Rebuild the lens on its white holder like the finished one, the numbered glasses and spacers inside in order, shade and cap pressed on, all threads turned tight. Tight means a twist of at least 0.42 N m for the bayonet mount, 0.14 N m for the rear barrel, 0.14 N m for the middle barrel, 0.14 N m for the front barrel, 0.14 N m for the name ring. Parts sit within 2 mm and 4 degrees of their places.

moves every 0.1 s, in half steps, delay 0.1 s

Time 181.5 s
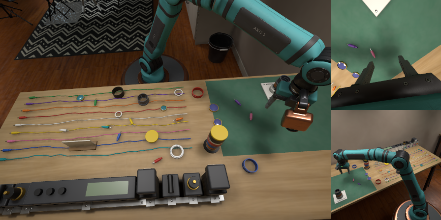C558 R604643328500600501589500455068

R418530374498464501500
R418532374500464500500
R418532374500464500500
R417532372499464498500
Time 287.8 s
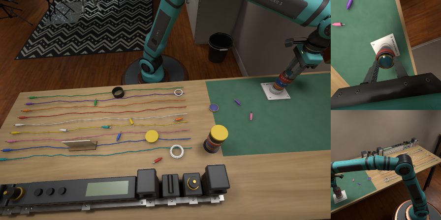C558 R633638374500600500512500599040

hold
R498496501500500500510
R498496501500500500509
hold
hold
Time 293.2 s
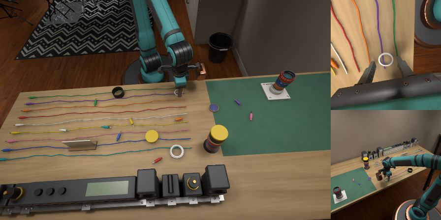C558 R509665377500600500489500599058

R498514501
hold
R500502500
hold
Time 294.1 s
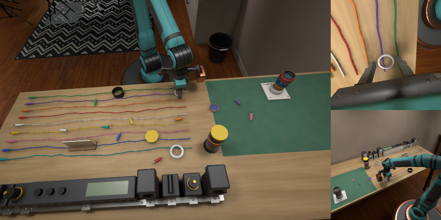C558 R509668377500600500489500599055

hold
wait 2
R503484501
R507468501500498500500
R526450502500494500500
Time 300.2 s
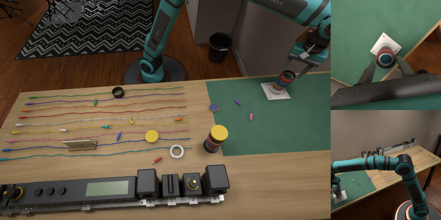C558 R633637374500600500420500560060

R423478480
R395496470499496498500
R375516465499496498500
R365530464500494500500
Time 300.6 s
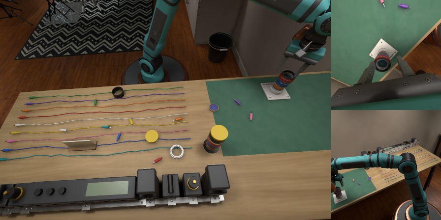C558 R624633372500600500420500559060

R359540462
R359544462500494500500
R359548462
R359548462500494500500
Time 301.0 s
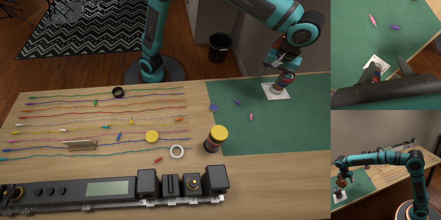C558 R603638366500600500418500557060

R359550462
R359550462498496501500
R359550462498496501500
R360550464498494501500
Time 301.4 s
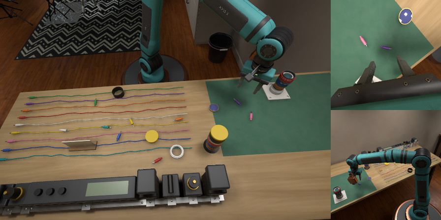C558 R582646360501600501416500555060

R366550466
R376552467
R397552474499496503500
R421552479
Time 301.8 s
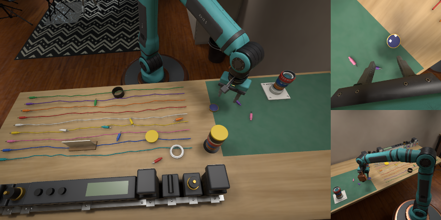C558 R562655355501600500415501553060

R450546488
R471536493
R486522499500500500500
hold
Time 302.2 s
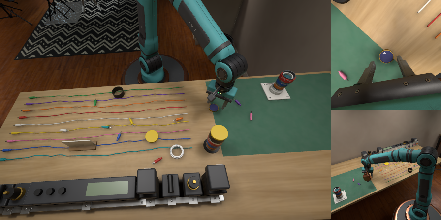C558 R552662352500600500414500552060

hold
hold
hold
R498502501
R498508501
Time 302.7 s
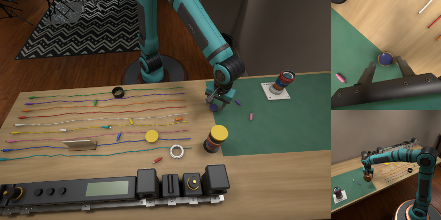C558 R551664352500600500414500552060

R496516502
R496520502
R496518502
R498512501
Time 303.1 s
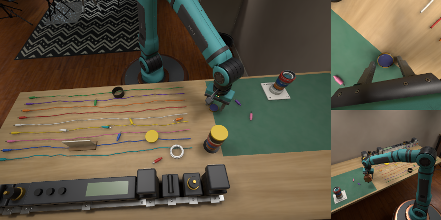C558 R551666352500600500414500552060

R498506501
hold
hold
hold
R498498501500500500481
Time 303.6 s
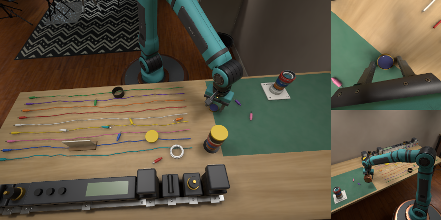C558 R551668352500600500414500552060

hold
hold
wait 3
R502484504
R506468503
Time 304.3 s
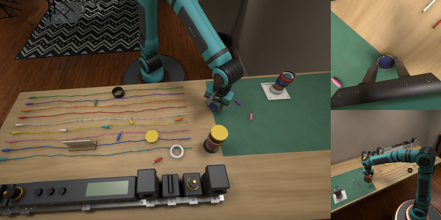C558 R551668352500600500414500552045

R524446510
R544434515501498497500
R577430525504496498500
R604432533504494498500
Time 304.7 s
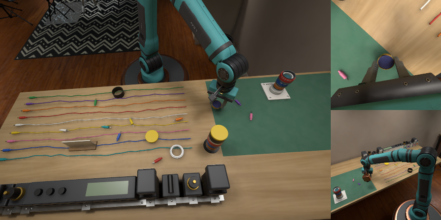C558 R555661353500600500414500551045

R625436537505494497500
R634438542
R636440542504494495500
R636440542504494495500
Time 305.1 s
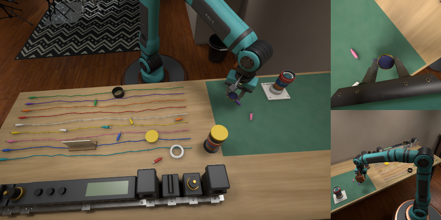C558 R573651358501600503413499549045

R638442541505494497500
R638440541505494497500
R639442543505494497500
R639442543504494495500
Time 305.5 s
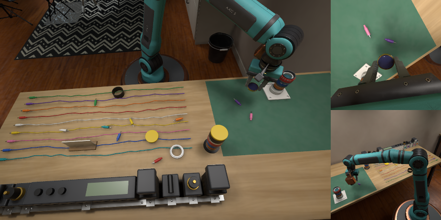C558 R594643363502600505411499546045

R639444543504496495500
R636446542504496495500
R628452540505496497500
R617462537505496497500
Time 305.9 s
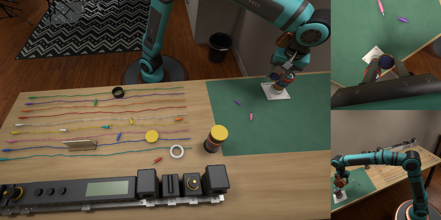C558 R616635369503600507410500544045

R597480532504496498500
R574498524
R548512517501498497500
R526518511
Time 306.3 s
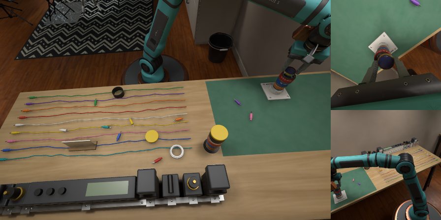C558 R631632373504600509410499543045

R510514506
hold
hold
hold
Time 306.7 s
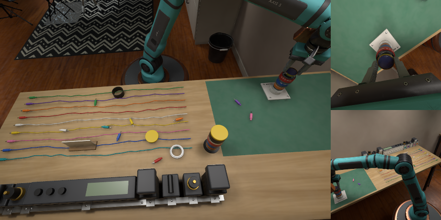C558 R633635374505599509409500542045

hold
R498500501
R498504501
R498508501
R499508503
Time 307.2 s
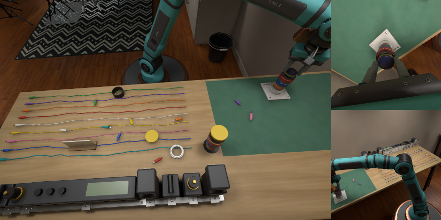C558 R633635374505599509409500542045

R498508501
R497504499
R496502497
R496500497498500501500
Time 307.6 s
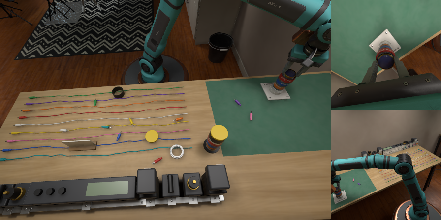C558 R633637374505599509409500542045

R497500499495500503500
R498500501491500505500
R499500503487500505500
R499500503485500506500
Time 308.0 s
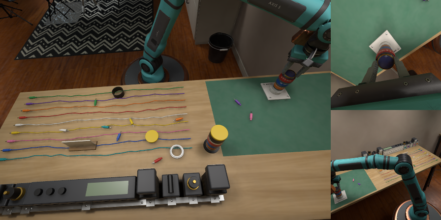C558 R633637374503600507409500542045

R499498503485500506500
hold
hold
hold
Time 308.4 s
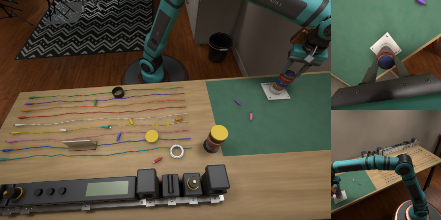C558 R633638374500600500409500542045

hold
R499496503500500500510
hold
hold
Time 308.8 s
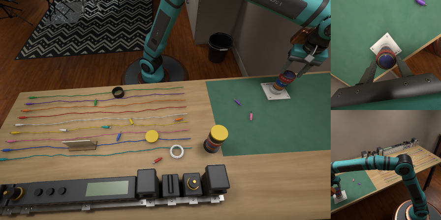C558 R633638374500600500409500542055

hold
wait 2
R496482502500500500519
R496466500
R486444496
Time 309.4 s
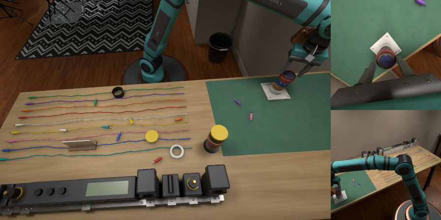C558 R633637374500600500409500542070

R475430486
R452434474
R429446461
R403466446
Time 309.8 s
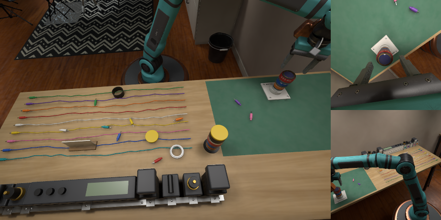C558 R628627371500600500409500542074

R383478434
R371488424
R364490421
R363492422
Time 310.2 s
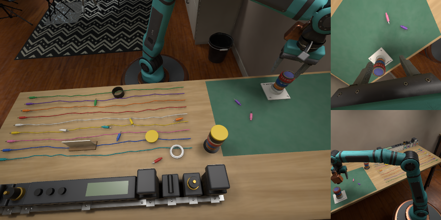C558 R612625362500600500409500542074

R362490420
R362492420
R362490420498498501500
R362492420
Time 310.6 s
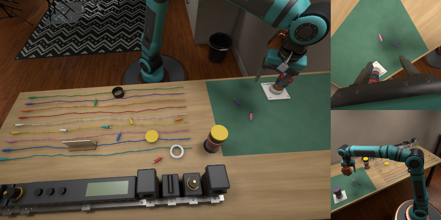C558 R591624350500600501409500542074

R363492422
R362490420
R362492420
R362492420
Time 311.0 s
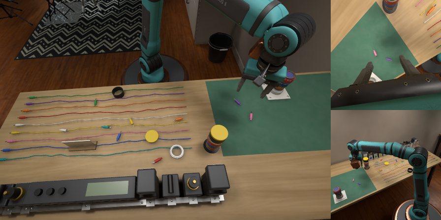C558 R570623338500600500409500541074

R362492420
R362492420
R362492420
R362492420
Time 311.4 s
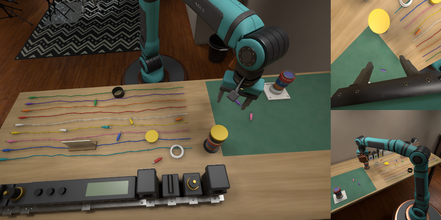C558 R550622325500600500409500541074

R362494420
R362498420
R362504420
R365516423500498500500
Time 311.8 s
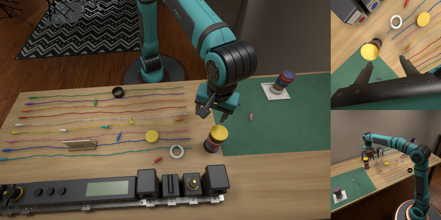C558 R529622313500600500409500541074

R372528426
R388546435
R408564447
R435590464
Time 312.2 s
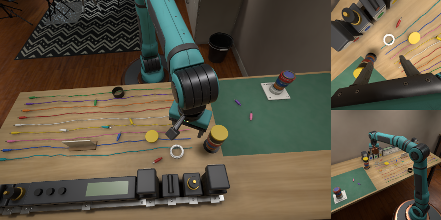C558 R510627302501600501408500540074

R459614479
R479628491
R490632499
R496622502
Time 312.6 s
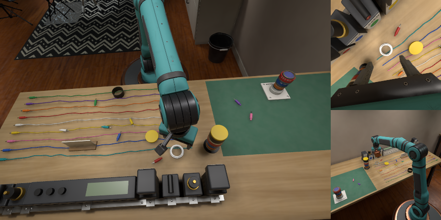C558 R503644299500600500408500540074

R498604501
R499576503
R499550503
R499528503
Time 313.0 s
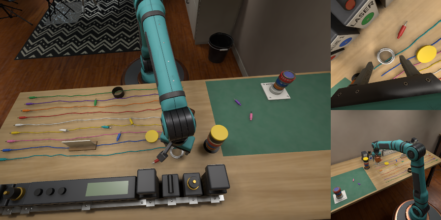C558 R503660298500600500408500540074

hold
hold
hold
hold
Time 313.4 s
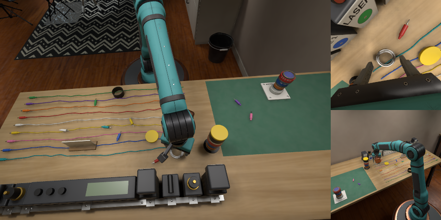C558 R503663299500600500408500540074

R498504501
R498512501
R498522501
R498528501
R498526501
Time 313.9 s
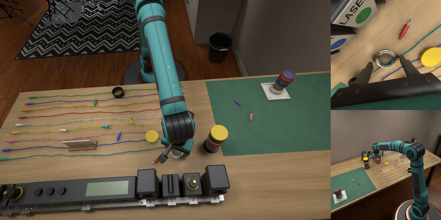C558 R503665299500600500408500540074

R498518501
R498510501
hold
hold
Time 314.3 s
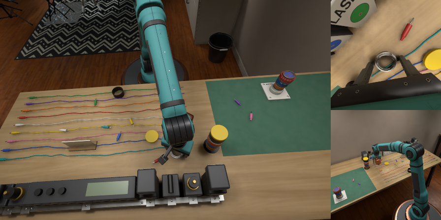C558 R503668298500600500408500540074

hold
hold
R499496503500500500477
hold
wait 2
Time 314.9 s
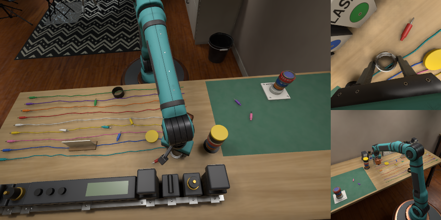C558 R503668298500600500408500540059

R498498501
hold
R498498501498500501490
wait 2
R499498503500500500500
hold
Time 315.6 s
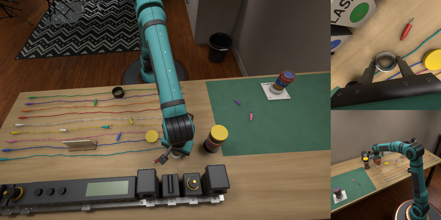C558 R503668298500600500409500540059

R499490503
R499476503
R502446504500496500500
R505412504500490500500
R514382509500482500500
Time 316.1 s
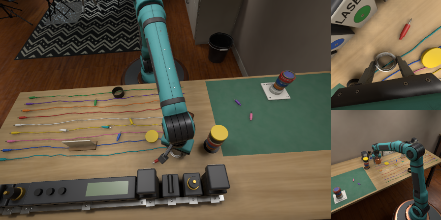C558 R503664299500600500408500540059

R524362514500476500500
R536354524500470500500
R543352529499470498500
R553358535499470498500
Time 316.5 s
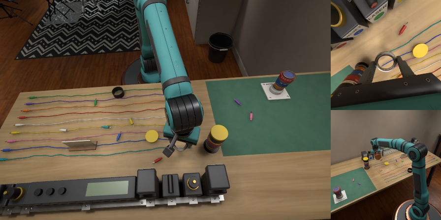C558 R507644301500600500404500528059

R563368541499470498500
R579386550500470500500
R596408560500470500500
R610432570500470500500
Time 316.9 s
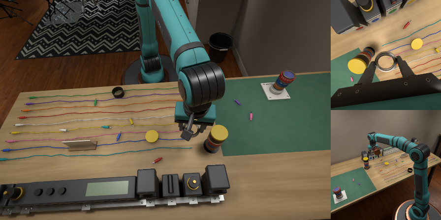C558 R517625306500600500401500512059

R621454578500468500500
R628476581502468499500
R630492582502468499500
R632504581502468499500
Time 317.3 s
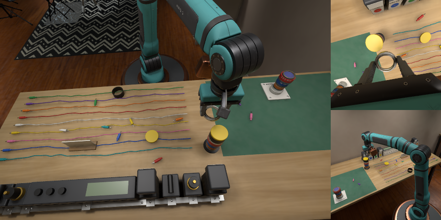C558 R536618317499600500400499496059

R633508583499468498500
R633512583499468498500
R631514584499470498500
R631514584502470499500
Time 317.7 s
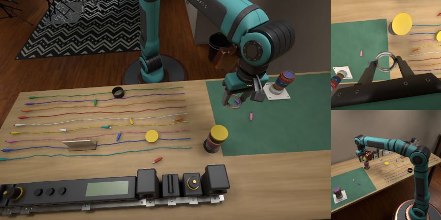C558 R556620329499600499402499479059

R631514584502470499500
R633514583502468499500
R631516584501468497500
R633516583501468497500
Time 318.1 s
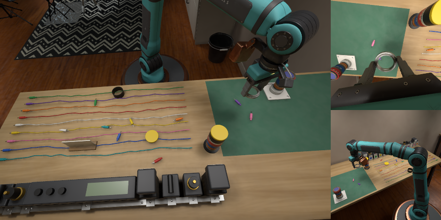C558 R577623341499600500407499464059

R633516583501468497500
R633514583500468500500
R631514584500468500500
R631514584500470500500
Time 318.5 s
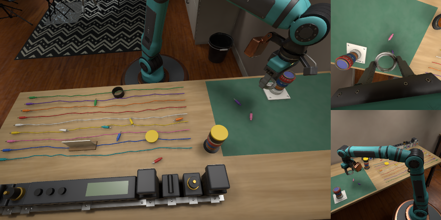C558 R597625353499600500414499449059

R631514584501470497500
R629514580501470497500
R624516579501470497500
R610520570500474500500
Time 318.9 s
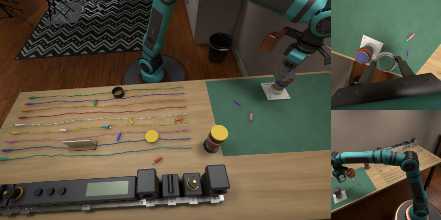C558 R618628365500600500423500436059

R590530558500478500500
R564532543
R538534525
R517524514501496497500
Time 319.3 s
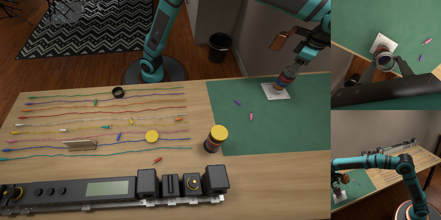C558 R632633373499600500431499428059

R506514506
hold
hold
hold
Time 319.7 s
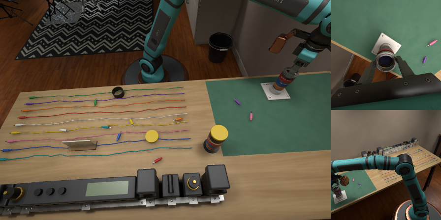C558 R633635374500600500432500427059

hold
R499502503
R499508503
R499510503
R498510501500508500500
R496506502500546500500
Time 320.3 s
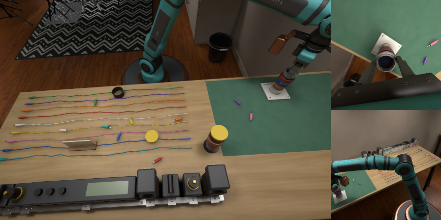C558 R633637374500600500432500427059

R496502502500592500500
R498498501500630500500
R498498501500648500500
R498498501500654500500
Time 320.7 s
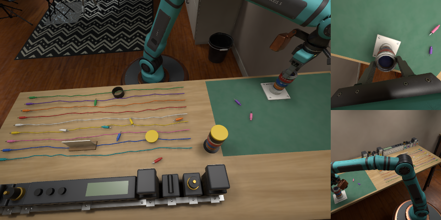C558 R633638374500600500411500455059

R496498502500658500500
R496498502500658500500
R496498502500660500500
R497498504500660500500
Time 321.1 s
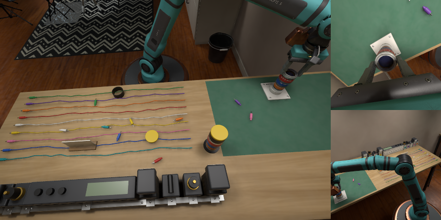C558 R633638374500600500406500534059

R499498503500660500500
R499498503500660500500
R499498503500660500500
R499498503500660500500
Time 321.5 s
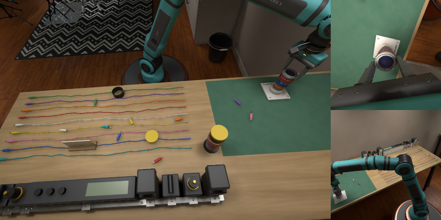C558 R633638374500600500463500593059

R499498503500658500500
R499498503500658500500
R499498503500658500500
R499498503500660500500
